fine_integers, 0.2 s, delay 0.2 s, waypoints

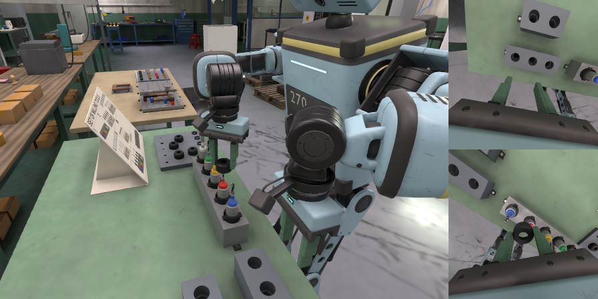R 409 116 1066, -1 0 -100, 74 -67 0, 40. L 378 401 1058, 0 0 -100, -1 -100 0, 46. Base. Camera 592 655 1413, -28 -83 -48, -95 32 1
40909,11552,106558,28694,12782,-94,4042,37799,40106,105779,-31401,167,23,4629,0,0,0

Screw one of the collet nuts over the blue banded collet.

40179,14846,106047,28191,13909,37,3052,37773,40104,105818,-31416,4,-9,4629,-15,5,0
